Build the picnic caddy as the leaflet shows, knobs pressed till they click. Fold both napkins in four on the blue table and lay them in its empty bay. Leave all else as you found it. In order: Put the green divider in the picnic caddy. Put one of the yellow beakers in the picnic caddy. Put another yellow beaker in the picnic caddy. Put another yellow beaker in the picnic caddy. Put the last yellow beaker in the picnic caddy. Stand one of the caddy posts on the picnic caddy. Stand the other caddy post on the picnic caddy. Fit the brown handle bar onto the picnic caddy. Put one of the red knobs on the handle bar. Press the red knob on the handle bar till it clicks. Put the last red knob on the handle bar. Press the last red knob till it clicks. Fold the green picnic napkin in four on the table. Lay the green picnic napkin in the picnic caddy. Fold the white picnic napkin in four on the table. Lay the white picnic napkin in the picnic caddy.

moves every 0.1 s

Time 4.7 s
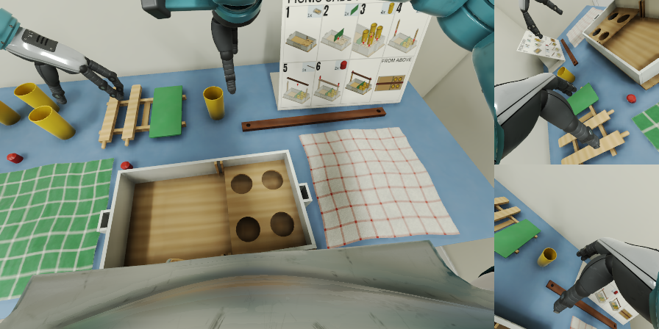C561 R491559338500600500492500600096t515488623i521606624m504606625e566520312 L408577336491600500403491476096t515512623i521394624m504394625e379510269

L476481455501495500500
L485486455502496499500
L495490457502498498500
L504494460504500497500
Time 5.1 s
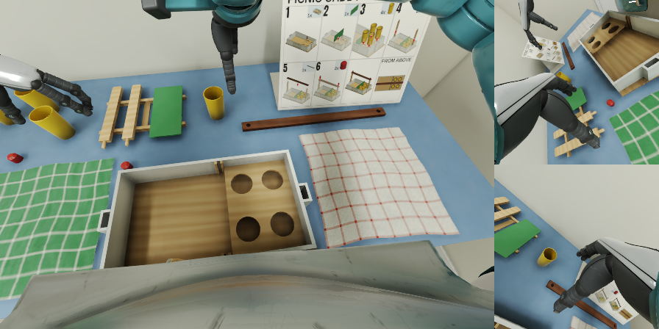C561 R491559338500600500492500600096t515488623i521606624m504606625e566520313 L403571318493600504404494471096t515512623i521394624m504394625e368514246

L512496466505501496500
L519497472506502496500
L524497477507503496500
L526497482508504496500
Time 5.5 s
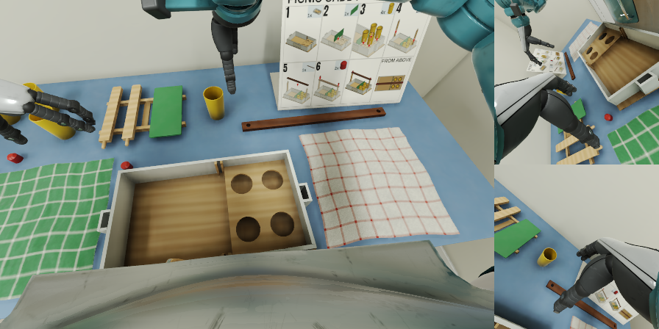C561 R491559338500600500492500600096t515488623i521606624m504606625e566520312 L412570306499599515403503474096t515512623i521394624m504394625e364530231

L524496487508504497500e501530490
L522496491507503498500e501528495
L518497494506503498500e502522499
L512497496504502498500e502514500
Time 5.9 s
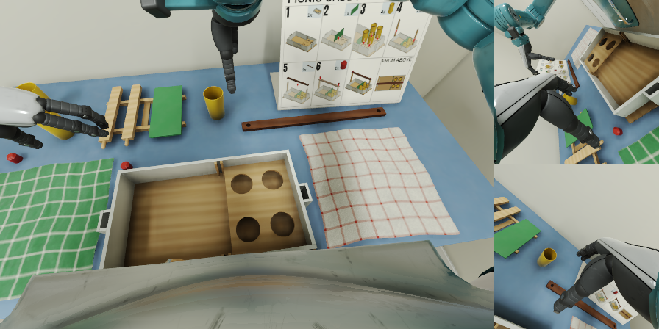C561 R491559338500600500492500600096t515488623i521606624m504606625e566520312 L421568303503597525402508479096t515512623i521394624m504394625e364541229

L506499497
hold
hold
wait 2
L499500502500500499500
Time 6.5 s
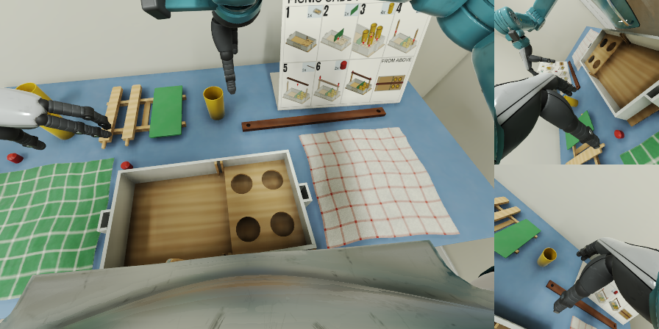C561 R491559338500600500492500600096t515488623i521606624m504606625e566520312 L422568303503597525403509479096t515512623i521394624m504394625e364543228

L497502505500499498500e501506502
L494503508500497497500e502510503
L491505512499496495500e502512503
L490508515498496493500e503515506
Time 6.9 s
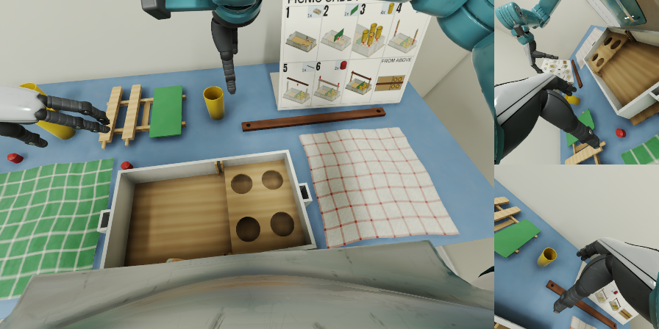C561 R491559338500600500492500600096t515488623i521606624m504606625e566520312 L419569306507597525404513476096t515512623i521394624m504394625e365547229

L490511518498496492500e504519508
L491514521498495491500e506522512
L493517525497496491500e507522516
L497521527496497491500e509522522
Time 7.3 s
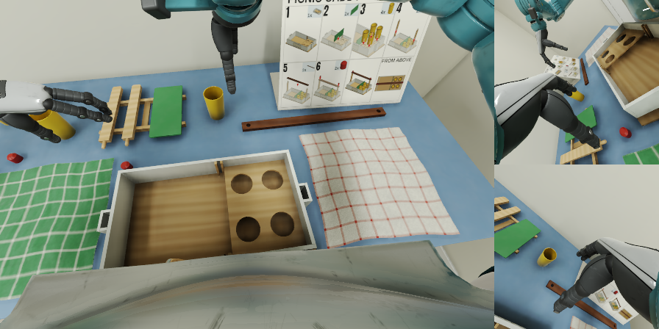C561 R491559338500600500492500600096t515488623i521606624m504606625e566520312 L416575315519596522408525469096t515512623i521394624m504394625e367556235

L502523529496499491500e511522526
L507525531495500492500e512519530
L513526532495502493500e514514534
L519526532495503495500e516510538
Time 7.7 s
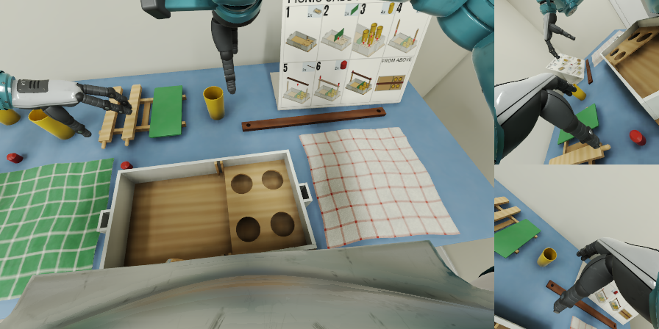C561 R491559338500600500492500600096t515488623i521606624m504606625e566520312 L419586328531594514412534468096t515512623i521394624m504394625e373564248

L523524532495505498500e518505541
L525522531495506501500e519500543
L525519529496507504500e520494542
L524515527497507506500e520489540
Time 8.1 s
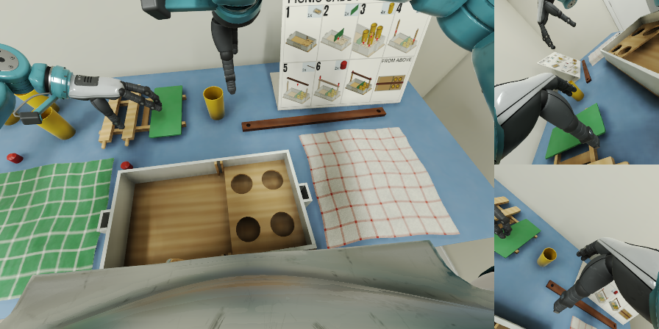C561 R491559338500600500492500600096t515488623i521606624m504606625e566520312 L430596341532595504409532473096t515512623i521394624m504394625e381564266

L520511526498506508500e520484538
L515508524498506510500e520481534
L510504522499505511500e519479530
L506501520500505511500e518479526
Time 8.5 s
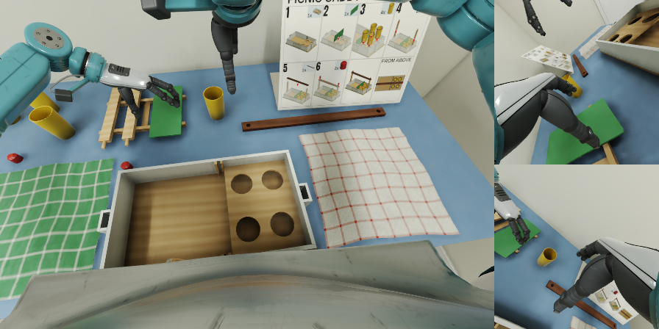C561 R491559338500600500492500600096t515488623i521606624m504606625e566520312 L436600351519598498403518481096t515512623i521394624m504394625e390557282

L502498518501504511500e516480521
L500496516502502510500e512482516
L498495513502501509500e510484512
L497495509501501507500e508488509
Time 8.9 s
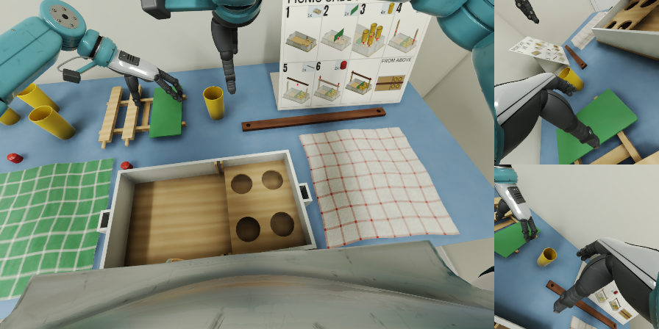C561 R491559338500600500492500600096t515488623i521606624m504606625e566520312 L436598358504600499401504485096t515512623i521394624m504394625e396549289

L498496506501501504500e505492506
hold
hold
hold
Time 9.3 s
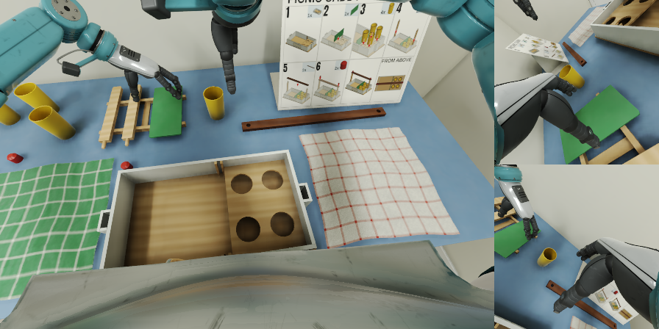C561 R491559338500600500492500600096t515488623i521606624m504606625e566520312 L435597360500600500401500486096t515512623i521394624m504394625e398547291

L500506500
L500512500
L500518500
L500522500
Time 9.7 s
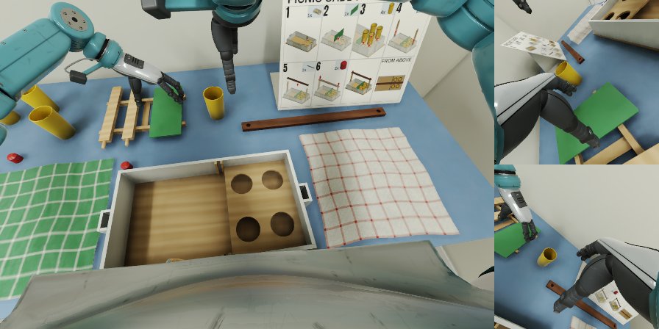C561 R491559338500600500492500600096t515488623i521606624m504606625e566520312 L435603360500600500401500486096t515512623i521394624m504394625e398549291

L500523500
L499521499
L499516500
L500511500
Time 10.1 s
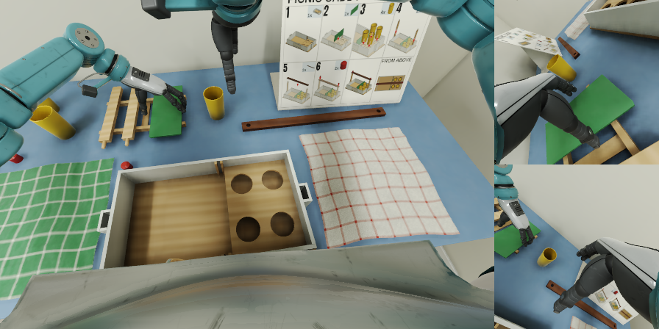C561 R491559338500600500492500600096t515488623i521606624m504606625e566520312 L435611360500600500401500486096t515512623i521394624m504394625e400553291

L500505500
hold
hold
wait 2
L500502500
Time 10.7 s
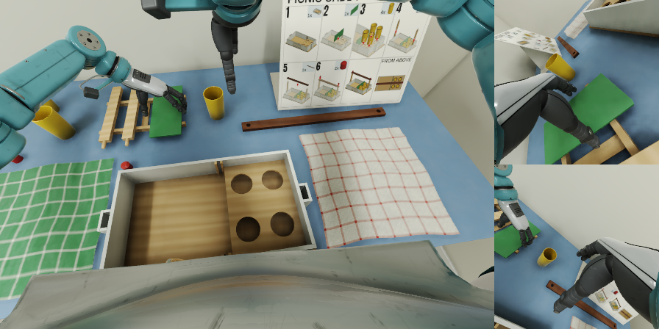C561 R491559338500600500492500600096t515488623i521606624m504606625e566520312 L435612360500600500401500486096t515512623i521394624m504394625e401554291

L500503500
L500503500
L500503500
L501503500
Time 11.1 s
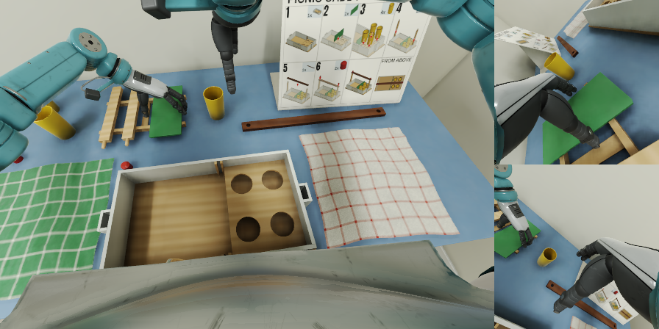C561 R491559338500600500492500600096t515488623i521606624m504606625e566520312 L435613360500600500401500486096t515512623i521394624m504394625e401554291

L501503500
L500503500
L500503500499500500500
L500503500
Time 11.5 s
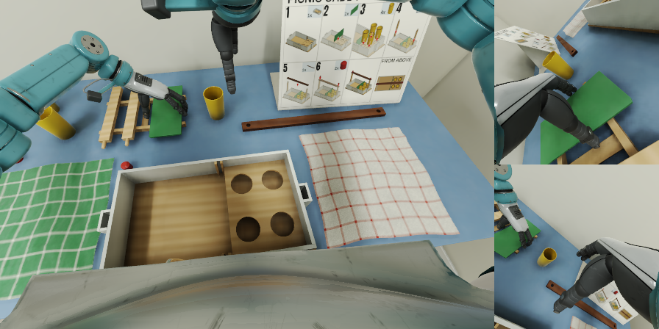C561 R491559338500600500492500600096t515488623i521606624m504606625e566520312 L435615360500600500401500486096t515512623i521394624m504394625e402555291

L500503500
L500503500
L500503500
L500503500
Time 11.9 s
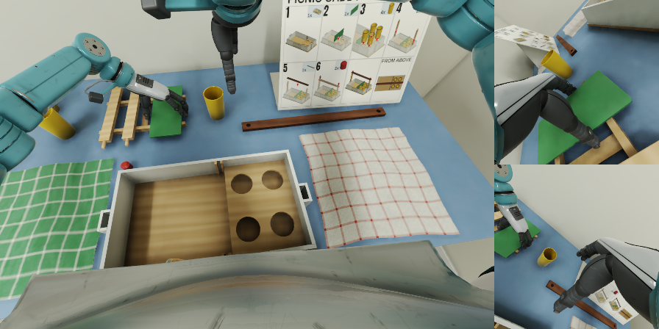C561 R491559338500600500492500600096t515488623i521606624m504606625e566520312 L435616360500600499401500486096t515512623i521394624m504394625e403556291

L500503500
L500503500
L500503500
L500504500
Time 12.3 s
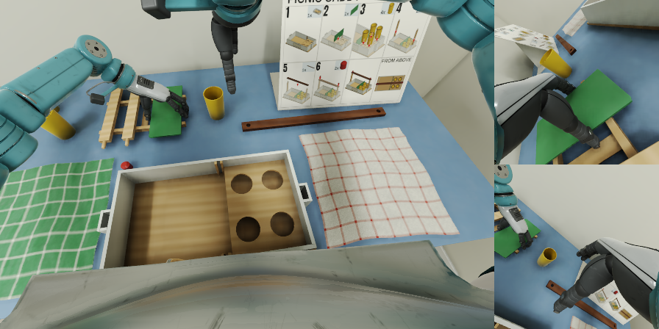C561 R491559338500600500492500600096t515488623i521606624m504606625e566520312 L435617360500600499401500486096t515512623i521394624m504394625e403556291

L499504500
L500500500
hold
hold
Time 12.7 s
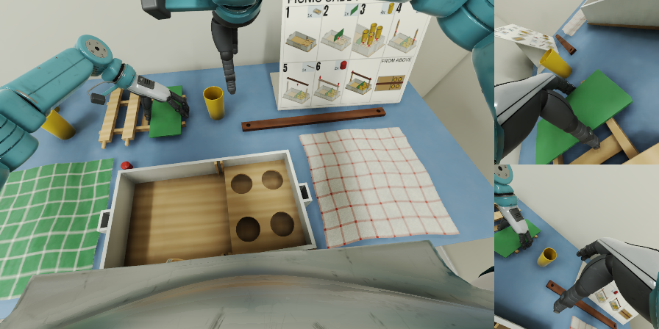C561 R491559338500600500492500600096t515488623i521606624m504606625e566520312 L435617360500600499401500486096t515513623i521394624m504394625e403556291

hold
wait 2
L499499500t500499500
L498497500501500500500t500497501i500502501m500503500
Lt500495501i500505501m500505500
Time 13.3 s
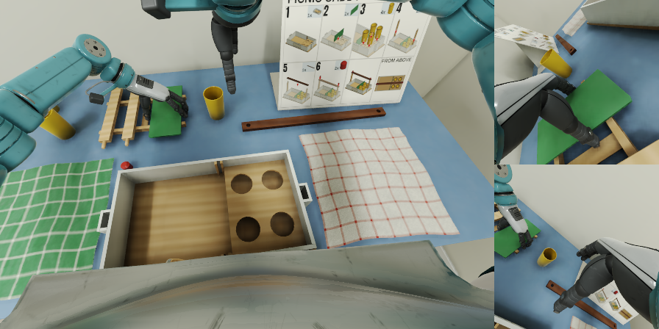C561 R491559338500600500492500600096t515488623i521606624m504606625e566520312 L435616360500600500401500486096t515511623i521395625m504395625e402556291

Lt500491501m500505500
Li500506501m500505500
Lt500499500i500501500m500505500
Lm500501500
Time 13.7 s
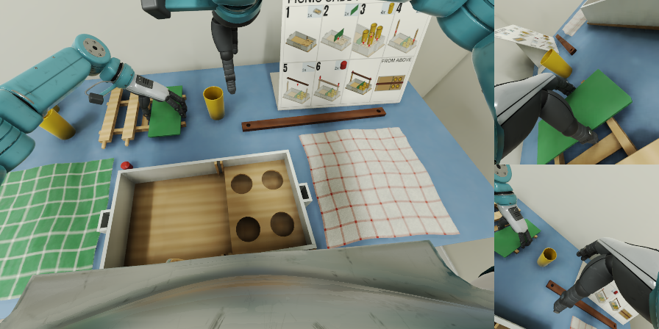C561 R491559338500600500492500600096t515488623i521606624m504606625e566520312 L435616360500600500401500486094t515508624i521398625m504400625e402556291

L500499500t500489502i500506501m500502500
Lt500479502i500511502m500503500
Lt500473502i499514503m500506501
Lt501476502i499515503m500507501
hold
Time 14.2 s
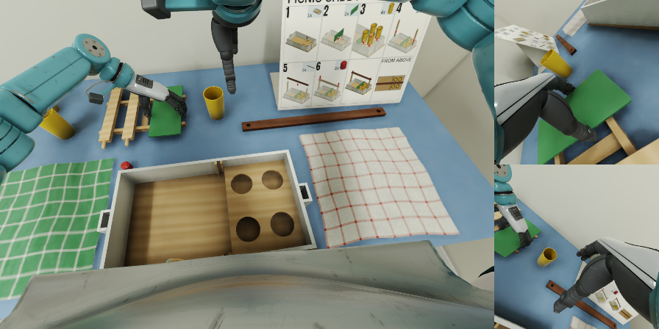C561 R491559338500600500492500600096t515488623i521606624m504606625e566520312 L435616360500600500401500486090t515504624i521398625m504399625e402556291

Lt501478501m500508500
hold
hold
L500496500
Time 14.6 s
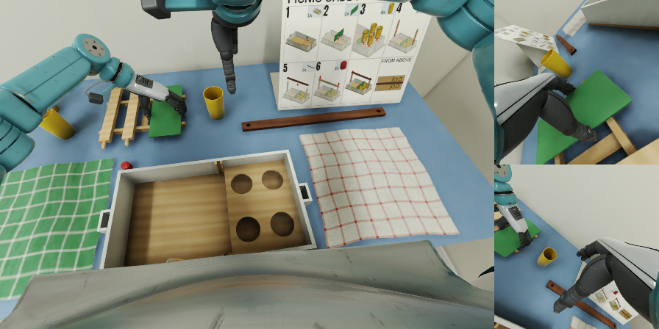C561 R491559338500600500492500600096t515488623i521606624m504606625e566520312 L435616360500600500401500486090t515504624i521399625m504400625e402556291

L500491500
L500485500
L501482499
L501480498
